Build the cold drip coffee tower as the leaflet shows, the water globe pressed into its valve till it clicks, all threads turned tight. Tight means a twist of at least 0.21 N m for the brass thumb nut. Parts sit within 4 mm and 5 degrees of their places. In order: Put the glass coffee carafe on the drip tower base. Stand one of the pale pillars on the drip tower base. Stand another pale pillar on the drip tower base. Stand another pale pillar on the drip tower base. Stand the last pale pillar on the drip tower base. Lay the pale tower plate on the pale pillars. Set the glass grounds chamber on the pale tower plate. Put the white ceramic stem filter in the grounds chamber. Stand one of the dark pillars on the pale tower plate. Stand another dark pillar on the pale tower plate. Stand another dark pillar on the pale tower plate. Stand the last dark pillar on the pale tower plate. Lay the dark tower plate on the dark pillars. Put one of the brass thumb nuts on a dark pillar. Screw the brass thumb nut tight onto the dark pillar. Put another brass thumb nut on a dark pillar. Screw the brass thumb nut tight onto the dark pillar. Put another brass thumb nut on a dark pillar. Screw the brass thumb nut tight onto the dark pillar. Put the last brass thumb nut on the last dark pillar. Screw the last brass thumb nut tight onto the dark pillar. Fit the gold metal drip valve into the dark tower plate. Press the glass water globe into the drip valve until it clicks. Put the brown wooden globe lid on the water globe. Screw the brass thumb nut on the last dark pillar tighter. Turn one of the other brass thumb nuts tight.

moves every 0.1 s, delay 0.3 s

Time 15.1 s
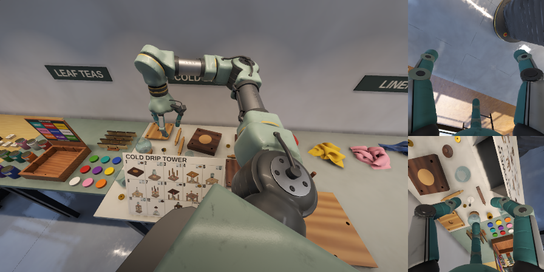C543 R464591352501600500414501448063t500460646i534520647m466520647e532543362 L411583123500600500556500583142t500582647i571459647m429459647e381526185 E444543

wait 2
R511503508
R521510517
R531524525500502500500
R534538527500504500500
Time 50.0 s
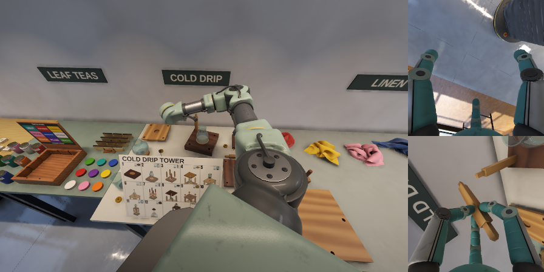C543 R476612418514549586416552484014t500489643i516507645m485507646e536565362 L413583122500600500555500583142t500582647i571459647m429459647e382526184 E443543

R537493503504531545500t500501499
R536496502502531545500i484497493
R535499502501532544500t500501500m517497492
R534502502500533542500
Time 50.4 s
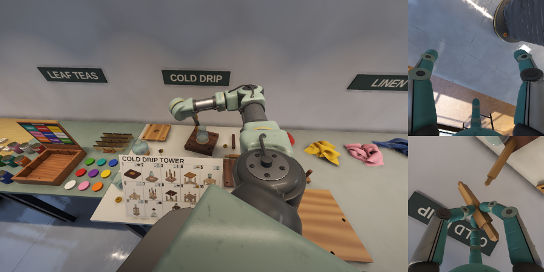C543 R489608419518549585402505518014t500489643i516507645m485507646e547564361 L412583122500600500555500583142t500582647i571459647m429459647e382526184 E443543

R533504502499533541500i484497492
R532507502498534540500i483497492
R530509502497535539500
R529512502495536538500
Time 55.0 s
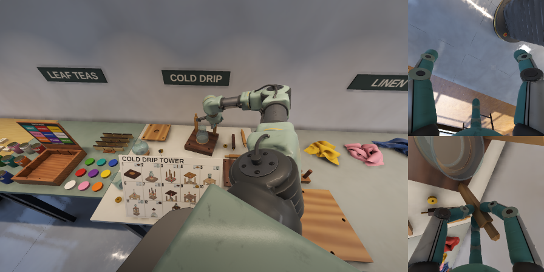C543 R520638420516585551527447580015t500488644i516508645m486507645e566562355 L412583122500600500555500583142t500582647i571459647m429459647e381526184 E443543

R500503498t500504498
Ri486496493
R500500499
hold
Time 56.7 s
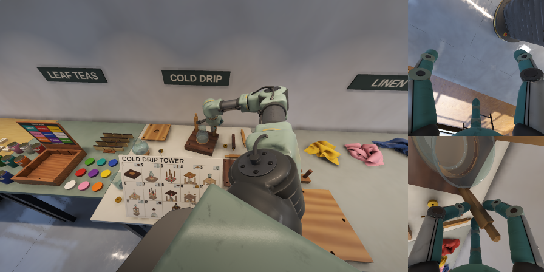C543 R520642420516585551527447580033t500477645i522512646m478511646e565563355 L412583122500600500555500583142t500582647i571459647m429459647e381526184 E443543

R500490495
R499483493
R498477490
R496470487
R496463485
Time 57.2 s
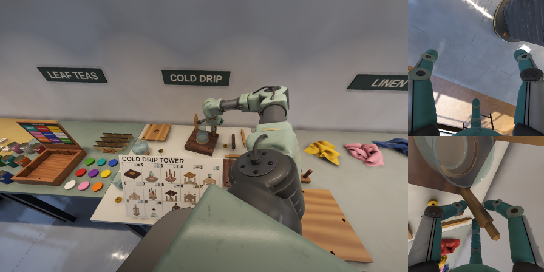C543 R520641419516585551527447580037t500473646i523513646m477513647e566563355 L412583122500600500555500583142t500582647i571459647m429459647e382526184 E443543

R501449485
R507437487
R515428486499501502500
R521426484499503505500e528485484
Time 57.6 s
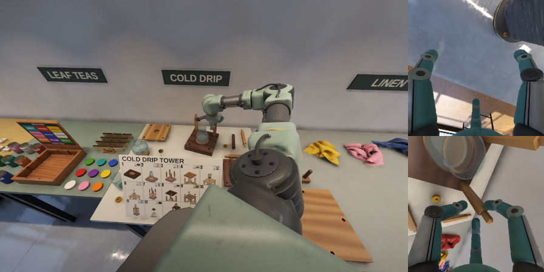C543 R519633416516585551527447580037t500473646i523513646m477513647e568560354 L412583122500600500555500583142t500582647i571459647m429459647e381526184 E443543

R529428480498507512500e537487477
R536433477496512520500e544490468
R542446473493517528500e549491460
R546460470491521533500e552496453
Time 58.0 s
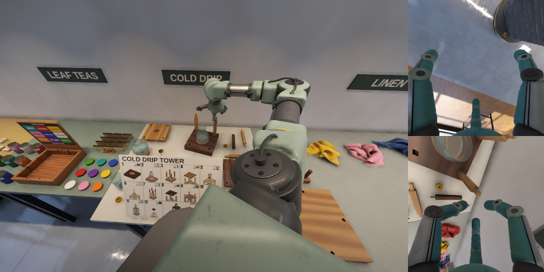C543 R523612412515585550529448580037t500473646i523513646m477513647e576554350 L412583122500600500555500583142t500582647i571459647m429459647e382526184 E443543

R548478469488523535500
R548492469486524535500
R547508470483524535500
R546520471481524534500e534516450
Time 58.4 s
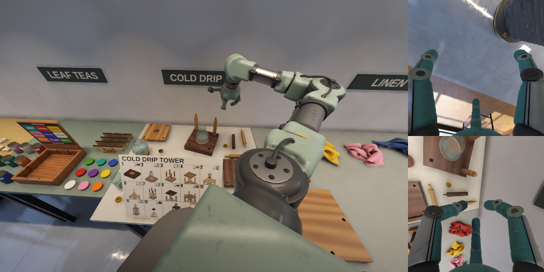C543 R534593404499590544553463576037t500473646i523513646m477513647e592551337 L412583122500600500555500583142t500582647i571459647m429459647e381526184 E443543

R544533472479524532500e527522454
R543544474477523530500e521528460
R540554475475522528500e514528470
R537562477475520525500e508532478
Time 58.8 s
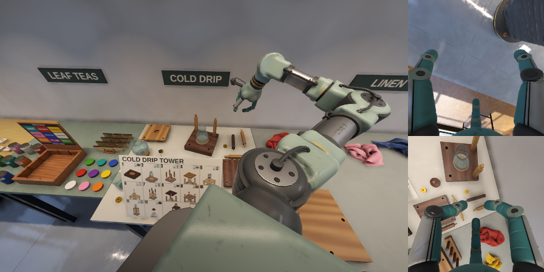C543 R549594394474591531579502561037t500473646i523513646m477513647e605554320 L412583122500600500555500583142t500582647i571459647m429459647e381527184 E443543

R532568480476517522500e503532486
R527571483478515519500e497536496
R522574486480513515500e493536503
R518575489482511512500e487541510
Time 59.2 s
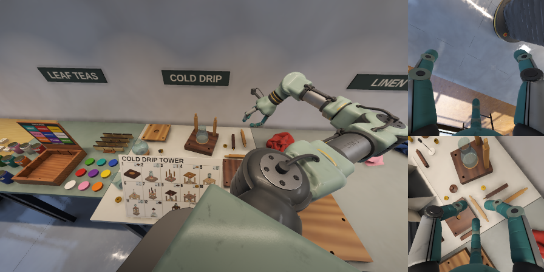C543 R561610386451585517584542533037t500473646i523513646m477513647e611563309 L412583122500600500555500583142t500582647i571459647m429459647e381526185 E443543

R514576491485508509500e482546512
R510574493489506507500e476557511
R506567494e474558508
R503556496e473554505
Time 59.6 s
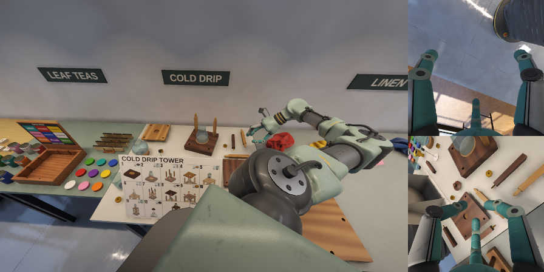C543 R569634381436577507577563508037t500473646i523513646m477513647e609575308 L412583122500600500555500583142t500582647i571459647m429459647e381526185 E443543

R500536497499500500500e480536504
Re488520502
hold
hold
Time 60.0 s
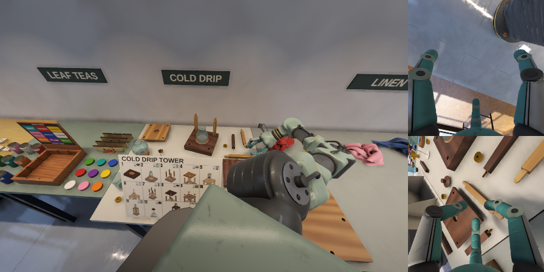C543 R571656379431573503573569498037t500473646i523513646m477513647e601593311 L412583122500600500555500583142t500582647i571459647m429459647e381526184 E443543

hold
hold
R501509500
R501518500
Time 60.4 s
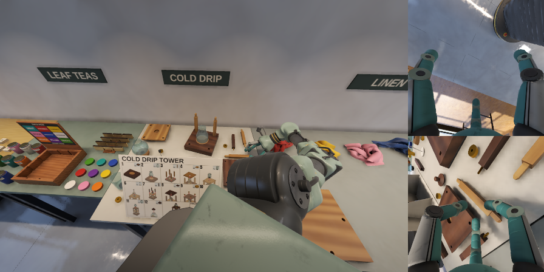C543 R571661379432573502573568497037t500473646i523513646m477513647e599598312 L412583122500600500555500583142t500582647i571459647m429459647e381526184 E443543

R501519500
R500514500e490511504
R500510500e491511502
R500509499e491512502
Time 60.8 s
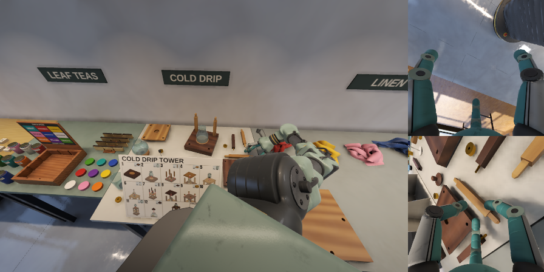C543 R571665379432573502573568498037t500473646i523513646m477513647e597599312 L412583122500600500555500583142t500582647i571459647m429459647e381526184 E443543

R501509499
R501508499
hold
R500502499
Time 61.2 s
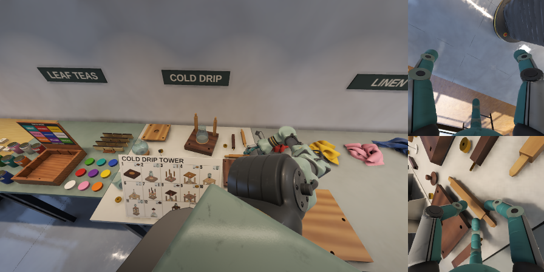C543 R571669379432573502573568498037t500473646i523513646m477513647e594602314 L412583122500600500555500583142t500582647i571459647m429459647e381526184 E443543

hold
Rt500504500i497499500m504499500
Rt500511500i490495500m510495500
Rt500512500i490495500m510495500
Rt500503499i496498498m504498498
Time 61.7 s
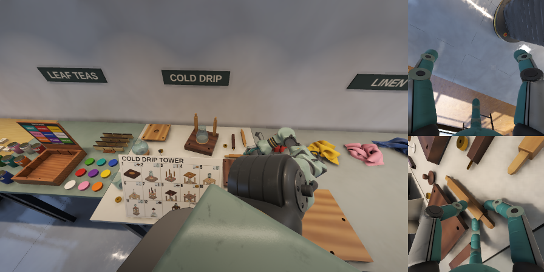C543 R571671379432573502573568498037t500473646i523513646m477513646e593604315 L412583122500600500555500583142t500582647i571459647m429459647e381526184 E443543

Rt500505497i492495495m509495495
Rt500507495i486493492m514493492
Rt500509496i486493493m514493493
Rt500506497i486494493m514494493
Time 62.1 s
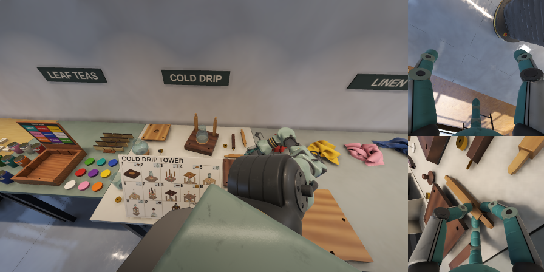C543 R571671379432573502573568498021t500483646i517509646m483509646e593604314 L412583122500600500555500583142t500582647i571459647m429459647e381526184 E443543

Rt500505498
hold
Ri486495493m514495493
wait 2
R501495499
R501491499
R501485499
R500480499i485495493m515496493
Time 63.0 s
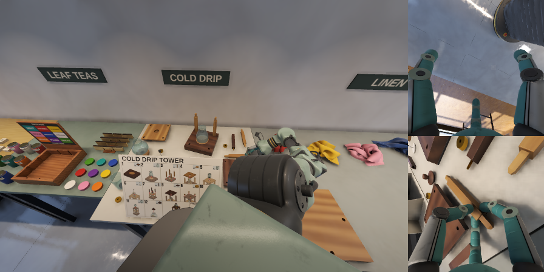C543 R571671379432573502573568498016t500486644i516507645m485507645e593604314 L412583122500600500555500583142t500582647i571459647m429459647e381526184 E443543

R500473499t500503499i485496493
R499466500501500499500
R495454506506497496500i484496493m516496493
R489442512512493492500t500501500e519475492
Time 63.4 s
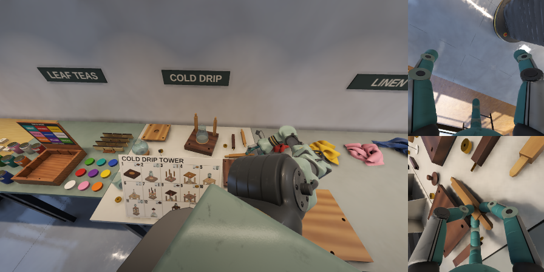C543 R571666379432573502573568498015t500488643i516507645m485507645e595602313 L412583122500600500555500583142t500582647i571459647m429459647e381526184 E443543

R477436516514488488500i484497493e515472500
R466437517513485486500m516497492
R454442517511483485500m517497492
R447447516510481484500i483497492e496464533
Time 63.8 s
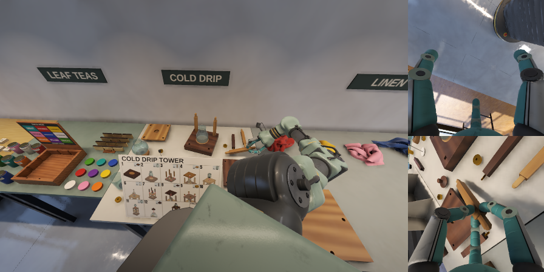C543 R569652382436577505577564506014t500488643i515507645m485507645e600596310 L412583122500600500555500583142t500582647i571459647m429459647e381526184 E443543

R441451515510478483500e488465540
R438455514511475482500t500500499i483498492e481464546
R435460512513473479500t500499500m517498492e474462550
R434465511515472478500e468461551
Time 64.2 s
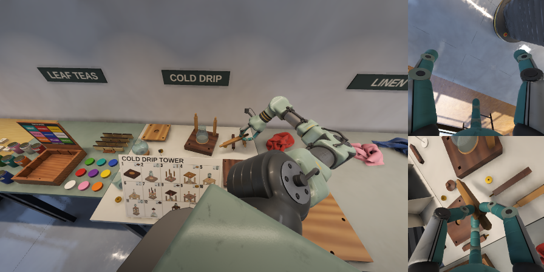C543 R555634388449586504583547528014t500488643i515507645m485507645e602585316 L412583122500600500555500583142t500582647i571459647m429459647e381526185 E443543

R434469509516472476500e462463550
R437474507518472475500t500504498i487495493m513495493
R439478506519474475500
R442483505520475474500
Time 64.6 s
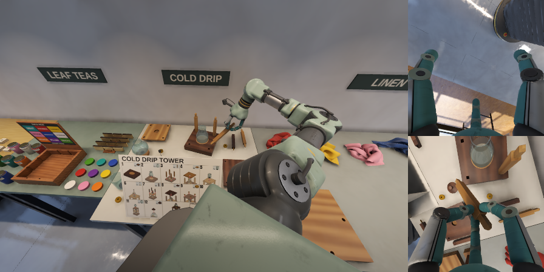C543 R535622392470595505578522558015t500488643i515507645m485507645e596573331 L412583122500600500555500583142t500582647i571459647m429459647e381526184 E443543

R443487504520477475500
R444491503521479475500
R441496503522483476500t500502499
R438502502523486479500
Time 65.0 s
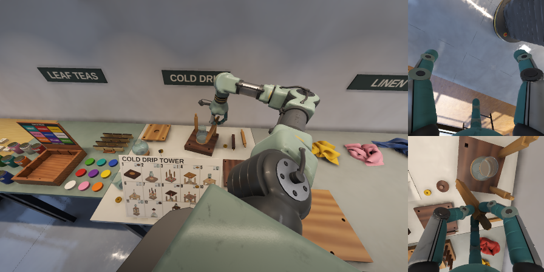C543 R516616395495598520559486580014t500489643i516506645m485506645e582562346 L412583122500600500555500583142t500582647i571459647m429459647e381526184 E443543

R434511502523489483500i486497494
R434519501522492487500m514497494
R443526500517495492500e420497514
R456527499511497496500e436501507
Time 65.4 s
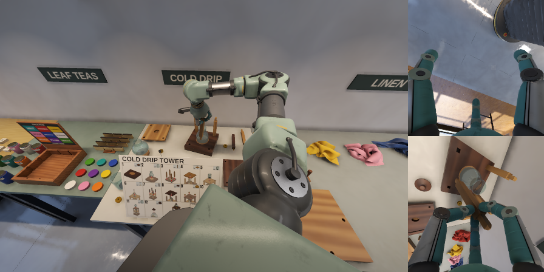C543 R497615398515589544535454581014t500488643i516506645m485506645e561552357 L412583122500600500555500583142t500582647i571459647m429459647e381526184 E443543

R474520499m514497493e459504503
R488511499
hold
R500499499500499500500
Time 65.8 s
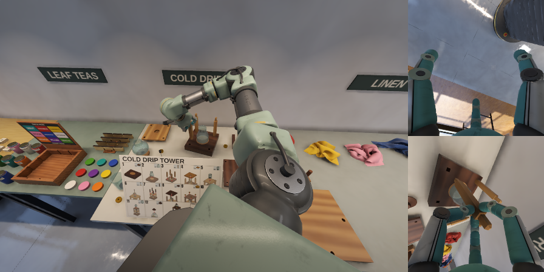C543 R480623399520577560525437573014t500488643i516506645m485506645e536549363 L413583122500600500555500583142t500582647i571459647m429459647e382526184 E443543

R501499499
Ri485497493
R501501499499500500500
R501504500496500501500
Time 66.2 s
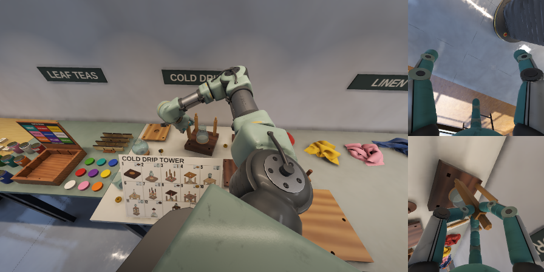C543 R478624399520577561524436573014t500488643i516506645m485506645e531550363 L413583122500600500555500583142t500582647i571459647m429459647e382526183 E443543

R501507500493500502500m515498493
R501508500492500502500
R501507500493500502500
R501505500495500501500
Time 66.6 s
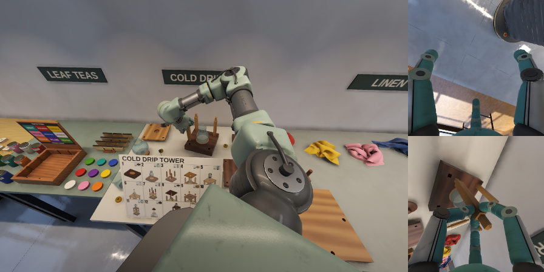C543 R478626399519578559524438574014t500488643i515506645m485506645e531550363 L413583122500600500555500583142t500582647i571459647m429459647e382526184 E443543

R501503500497500501500
Ri485498493
hold
hold
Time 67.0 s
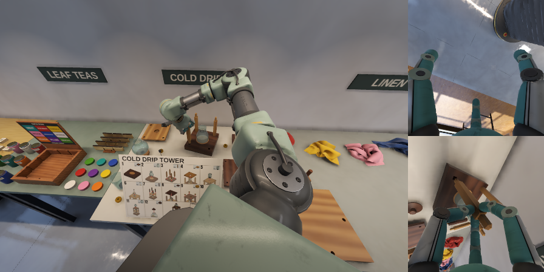C543 R478628399518583553525444579014t500488643i516506645m485506645e532551363 L413583122500600500555500583142t500582647i571459647m429459647e382526184 E443543

R500499498500501500500
R500500498500502501500
R500502498
R501504499
R501507499
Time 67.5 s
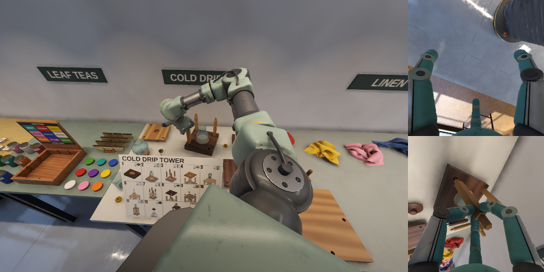C543 R478629399518583552526445579014t500489643i515506645m485506645e532551363 L413583122500600500555500583142t500582647i571459647m429459647e382526184 E443543

R501509499i484498493
R501510499
R501510499
R500510499
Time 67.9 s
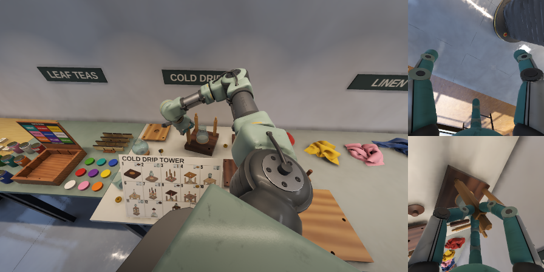C543 R478630399518583552528445579014t500489643i515506645m485506645e532552363 L413583122500600500555500583142t500582647i571459647m429459647e382526184 E443543

R500510499t500501500
R501509499m516498493
R501506499
hold
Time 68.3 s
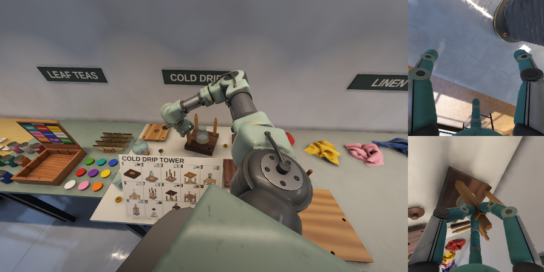C543 R478634399518583552528445579014t500489643i515506645m485506645e531554363 L413583122500600500555500583142t500582647i571459647m429459647e382526184 E443543

hold
Rm515498493
hold
hold
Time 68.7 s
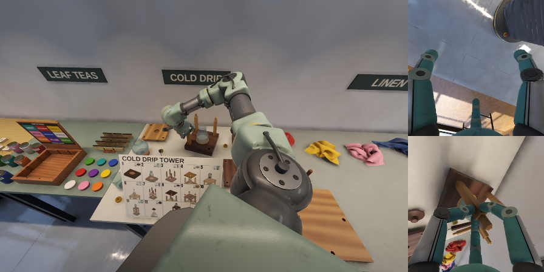C543 R478637399518583552528445579014t500489643i515507645m485507645e530555363 L413583122500600500555500583142t500582647i571459647m429459647e382526184 E443543

Ri492498497m508498497
Ri500499500m500499500
Rt500498500i501500500m499500500
Rt500496500i502501500m498501500
Rt500495501i503502500m497502500
R501499500t500491502i506505500m494505500
Rt500490502
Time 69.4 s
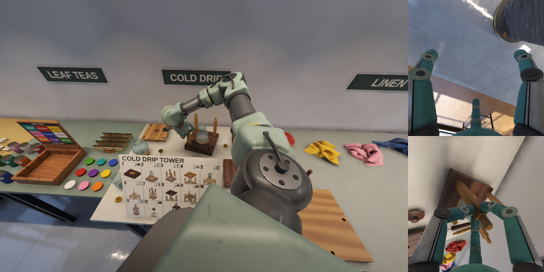C543 R478637399518583552528445579016t500489643i517507646m483507646e530555363 L412583122500600500555500583142t500582647i571459647m429459647e382526184 E443543

Rt500491503i504504501m496504501
Rt500494502
hold
R500497498t500498500
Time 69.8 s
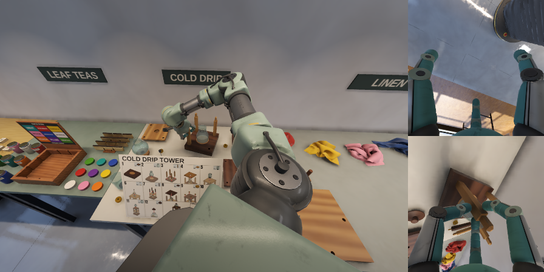C543 R478637399518583552527445579030t500480644i521511646m478511646e530555363 L413583122500600500555500583142t500582647i571459647m429459647e382526184 E443543

R500493497
R499487494t500499500
R498481491
R497474488
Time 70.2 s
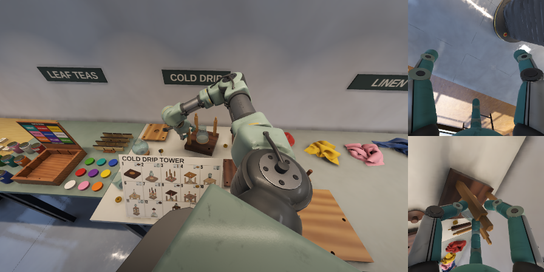C543 R478637398518583552528445579037t500474646i523513647m477513647e530555363 L413583122500600500555500583142t500582647i571459647m429459647e382526184 E443543

R496468486
R498462486498494499500
R502458490493482499500
R506459495489470498500
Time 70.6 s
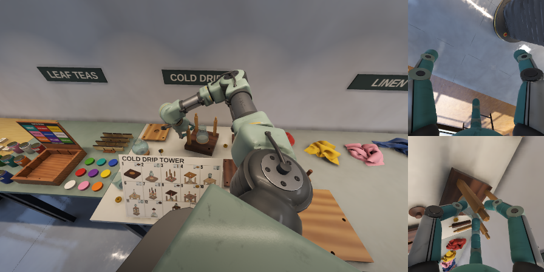C543 R477631396518583552528445579037t500473646i523513647m477513647e531553363 L413583122500600500555500583142t500582647i571459647m429459647e382526184 E443543

R510465498488461497500
R512472500490456496500
R514479500493452495500
R515484501496451495500
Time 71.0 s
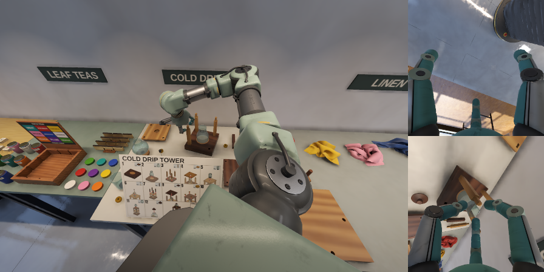C543 R477619393508587548509451587037t500473646i523513647m477513647e538549363 L413583122500600500555500583142t500582647i571459647m429459647e382526184 E443543

R516488501498450495500
R518492502501450496500
R520495502504450497500
R522499503507450497500
